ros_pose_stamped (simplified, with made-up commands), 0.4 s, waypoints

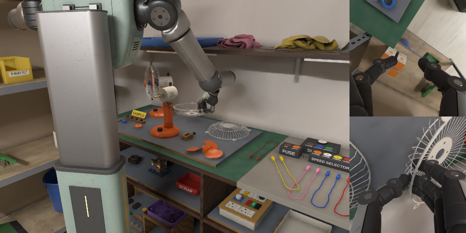R 656 -339 893, 44 31 -84, 43 75 50, 0, tips 0 -6 142, 23 16 147, 0 7 146, -23 10 147. L 544 340 1047, 8 -1 -100, -100 1 -8, 31, tips 0 25 145, 23 -100 132, 0 -24 146, -23 -103 129. Base. Camera -885 -454 1369, 93 18 -31, 19 -98 -2
right_pose: {position: {x: 0.6558, y: -0.3387, z: 0.8931}, orientation: {x: 0.276, y: 0.919, z: 0.220, w: 0.173}}
right_gripper: {position: 0.0000}
right_thumb: {thumb_x: 0.0000, thumb_y: -0.0057, thumb_z: 0.1419}
right_index: {index_x: 0.0230, index_y: 0.0156, index_z: 0.1468}
right_middle: {middle_x: 0.0000, middle_y: 0.0072, middle_z: 0.1460}
right_ring: {ring_x: -0.0230, ring_y: 0.0104, ring_z: 0.1472}
left_pose: {position: {x: 0.5438, y: 0.3402, z: 1.0468}, orientation: {x: -0.703, y: 0.710, z: -0.031, w: 0.027}}
left_gripper: {position: 0.0313}
left_thumb: {thumb_x: 0.0000, thumb_y: 0.0254, thumb_z: 0.1453}
left_index: {index_x: 0.0230, index_y: -0.0999, index_z: 0.1316}
left_middle: {middle_x: 0.0000, middle_y: -0.0236, middle_z: 0.1462}
left_ring: {ring_x: -0.0230, ring_y: -0.1028, ring_z: 0.1287}
base: {forward: 0.0000, left: 0.0000, turn_left: 0.000}

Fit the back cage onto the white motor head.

right_pose: {position: {x: 0.5566, y: -0.3666, z: 0.9392}, orientation: {x: 0.466, y: 0.833, z: 0.223, w: 0.199}}
right_thumb: {thumb_x: 0.0000, thumb_y: 0.0238, thumb_z: 0.1214}
right_index: {index_x: 0.0230, index_y: -0.0094, index_z: 0.1338}
right_middle: {middle_x: 0.0000, middle_y: -0.0152, middle_z: 0.1337}
right_ring: {ring_x: -0.0230, ring_y: -0.0160, ring_z: 0.1317}
left_pose: {position: {x: 0.5433, y: 0.3401, z: 1.0471}, orientation: {x: -0.703, y: 0.710, z: -0.031, w: 0.027}}
left_thumb: {thumb_x: 0.0000, thumb_y: 0.0253, thumb_z: 0.1454}
left_index: {index_x: 0.0230, index_y: -0.1029, index_z: 0.1287}
left_middle: {middle_x: 0.0000, middle_y: -0.0243, middle_z: 0.1459}
left_ring: {ring_x: -0.0230, ring_y: -0.1030, ring_z: 0.1284}
base: {forward: 0.0002, left: 0.0001, turn_left: 0.000}
